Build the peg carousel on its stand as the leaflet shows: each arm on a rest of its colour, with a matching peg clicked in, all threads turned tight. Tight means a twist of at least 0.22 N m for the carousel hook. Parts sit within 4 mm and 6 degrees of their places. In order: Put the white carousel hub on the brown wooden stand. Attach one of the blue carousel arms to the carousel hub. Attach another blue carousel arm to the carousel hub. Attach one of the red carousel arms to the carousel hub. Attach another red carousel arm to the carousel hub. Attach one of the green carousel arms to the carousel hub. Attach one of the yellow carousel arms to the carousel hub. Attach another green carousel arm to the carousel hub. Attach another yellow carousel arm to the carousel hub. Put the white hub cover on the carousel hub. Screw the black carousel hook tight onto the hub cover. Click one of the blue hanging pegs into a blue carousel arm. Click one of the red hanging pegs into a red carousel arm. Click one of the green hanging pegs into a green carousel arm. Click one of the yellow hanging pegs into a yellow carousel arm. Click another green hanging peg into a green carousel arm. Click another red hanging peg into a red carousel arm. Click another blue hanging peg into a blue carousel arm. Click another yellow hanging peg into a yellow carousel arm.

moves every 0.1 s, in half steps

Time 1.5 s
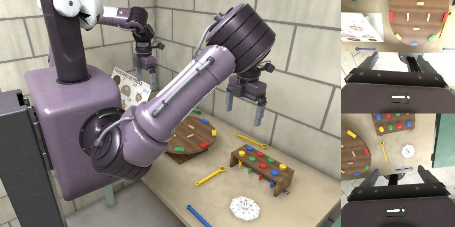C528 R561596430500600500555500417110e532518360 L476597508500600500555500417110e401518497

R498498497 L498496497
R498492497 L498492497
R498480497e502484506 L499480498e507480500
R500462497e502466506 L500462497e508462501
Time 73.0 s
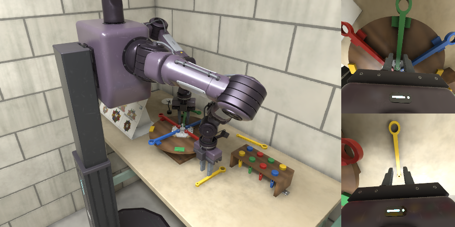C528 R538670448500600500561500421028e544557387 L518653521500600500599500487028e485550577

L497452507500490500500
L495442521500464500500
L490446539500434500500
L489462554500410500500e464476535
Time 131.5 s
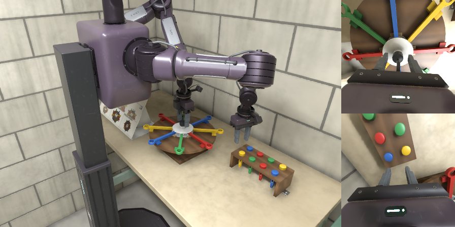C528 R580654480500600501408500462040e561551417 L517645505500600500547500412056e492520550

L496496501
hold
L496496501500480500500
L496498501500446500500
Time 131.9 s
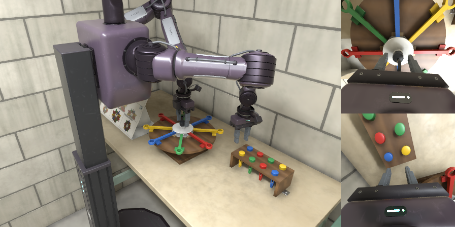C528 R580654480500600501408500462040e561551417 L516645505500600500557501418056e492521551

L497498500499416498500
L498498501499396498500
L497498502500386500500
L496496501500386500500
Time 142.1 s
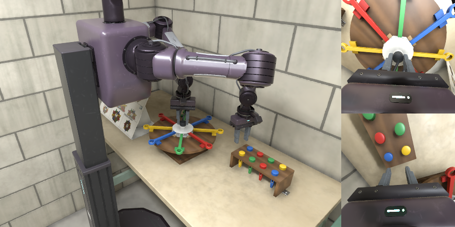C528 R580654481500600501408500462040e561550417 L516645505500600500402500519029e492546567

L497498500500598500500
L498496501499608498500e502466486
L498496501500614500500
L498496501500614500500
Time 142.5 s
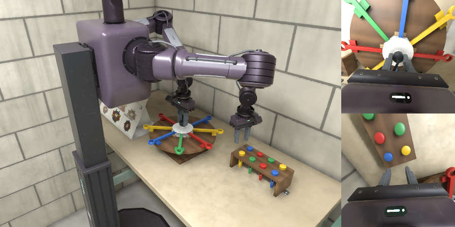C528 R580654480500600501408500461040e561551417 L516645505500600500445500584029e492539564

L498498501499614498500
L498498501499614498500e501460477
L499498498500616500500
L499496498500616500500
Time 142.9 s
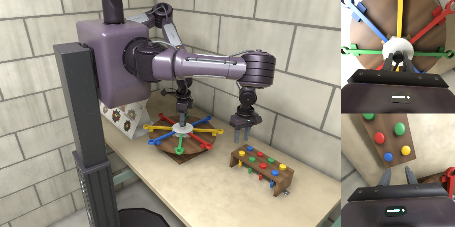C528 R580654481500600501408500462040e561551417 L516645505500600500529500596029e493531560

L499496498499614498500
L499498498499614498500
L499496498499614498500
L499496498500614500500e500482486
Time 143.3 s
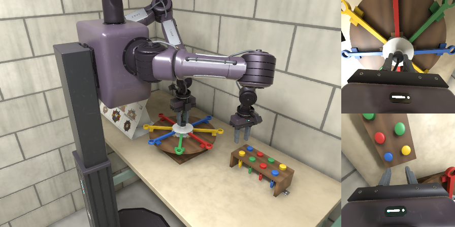C528 R580654481500600501408500461040e561551417 L516645505500600500592500540029e492524554

L499496498500614500500e502502499
L497498500497616500500e500502503
L497498500497616500500e500500503
L497498500500612500500
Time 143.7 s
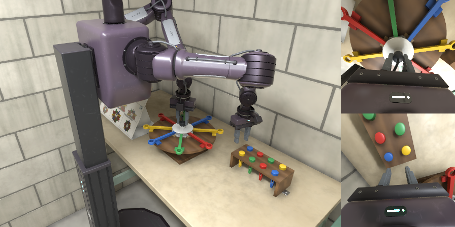C528 R580654481500600501408500462040e561550417 L516645505500600500590500455029e492523554

L497496500500600500500
L497496500500582500527
L497496500500550500500
L497496500500520500500
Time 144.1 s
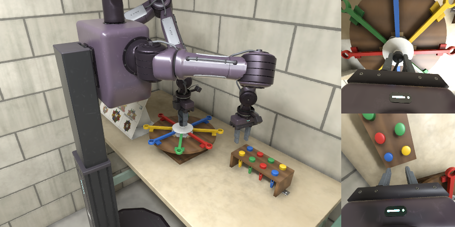C528 R580654480500600501408500462040e561550417 L516645505500600500549500413029e492519549

hold
hold
hold
hold
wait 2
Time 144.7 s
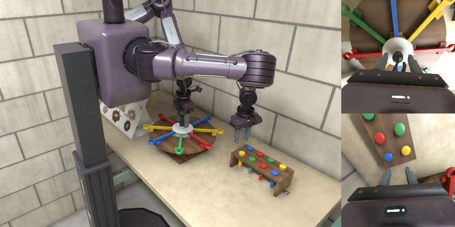C528 R580654480500600501408500462040e561550417 L516645505500600500547500412056e492519549

L497498500500464500500
L497498500500426500500
L497498502500402500500
L497498502500392497500
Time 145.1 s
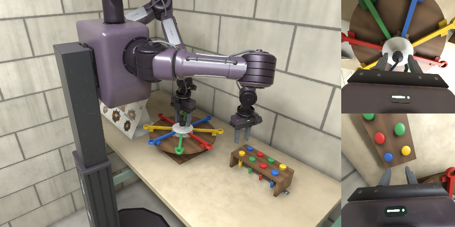C528 R580654480500600501408500461040e561550417 L516645505499600500582500443056e492523553

L497498500502386499500
L497498500500384500500
L497496500500386500500
L498496501500386500500
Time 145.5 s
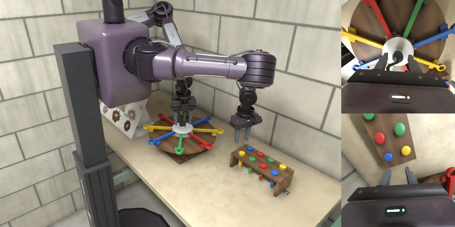C528 R580654480500600501408500462040e561550417 L516645505500600500597500526056e493531560

L498498501500386500500
L496498501500386500500
L496498501502384499500e499532516
L497498500502384499500
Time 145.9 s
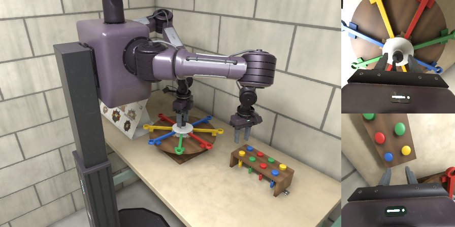C528 R580654481500600501408500462040e561550417 L516645505500600500542500591056e492540565

L497496500500386500500
L497498500500386500500
L498498501500386500500
L497498502500386500500e498512504
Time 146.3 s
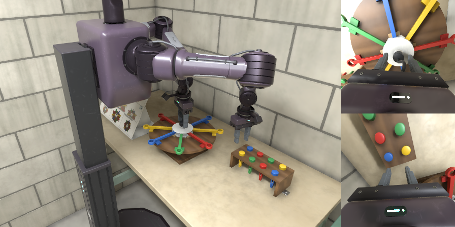C528 R580654480500600501408500462040e561550417 L517645505500600500458500591056e491548568

L496498501500384500500e500498500
L496496498502386499500e502498496
L496496498500386500500e500502497
L497496500500386500500e500504500
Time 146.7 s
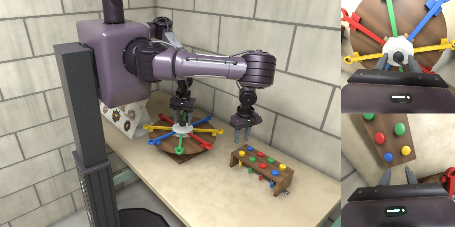C528 R580654480500600501408500461040e561551417 L516645505500600500403500526056e491547568

Re503498505 L497498502500384500500e500502500
L497498502500384500500e500500500
L498498501500386500500e500502497
L497496500500386500500e500504500
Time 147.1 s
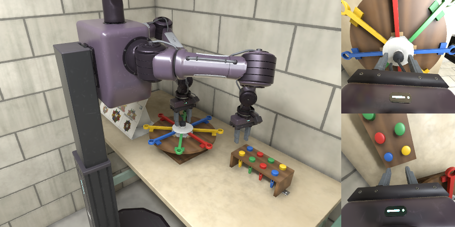C528 R580654481500600501408500461040e561550417 L516645505500600500418500442056e491548568

L496496501500386500500
L497496500500386500500e498506504
L497500500500398500500
L497498500500418500460
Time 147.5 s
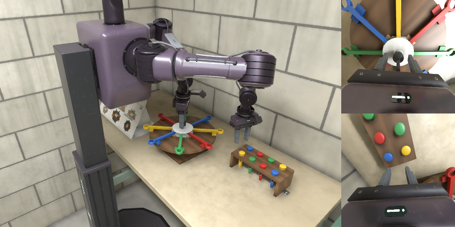C528 R580654481500600501408500461040e561551417 L516645505500600500487500401056e491550568

L496496501500450500460
L497496502500480500460
hold
hold
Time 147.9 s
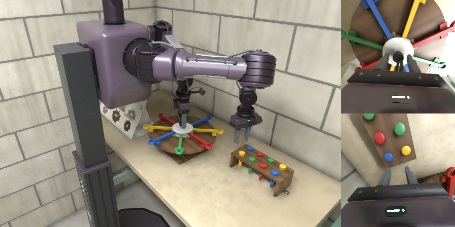C528 R580654481500600501408500462040e561551417 L516645505500600500511500401043e491552569

L497498500500500500460
L497498500500500500471
hold
hold
L497498500500536500500e503486498
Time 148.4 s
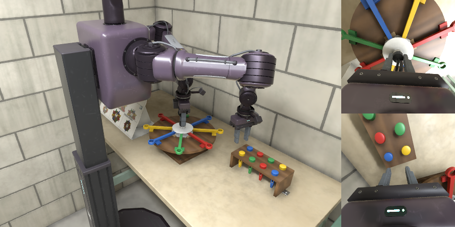C528 R580654481500600501408500462040e561551417 L516645505500600500511500401029e491552569

L497498500500576500500
L497498500500598500500
L497498500500608500500e505468489
L498498501500614500500
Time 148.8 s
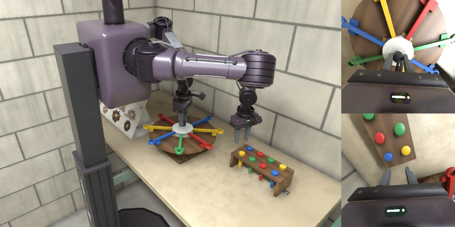C528 R580654481500600501408500462040e561550417 L516645505500600500445500416029e492546567

L498498501500616500500
L497498500500614500500e504468485
L497498500500614500500
L498498501500616500500e503462480
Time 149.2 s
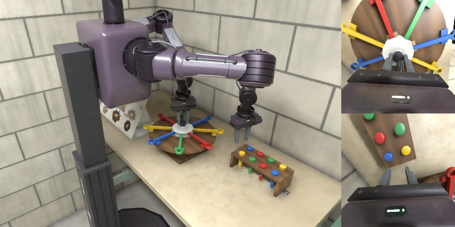C528 R580654481500600501408500462040e561550417 L516645505500600500401500488029e492539564

L498498501500616500500
L498498501500614500500
L498498501500614500500e500464476
L498498501500616500500
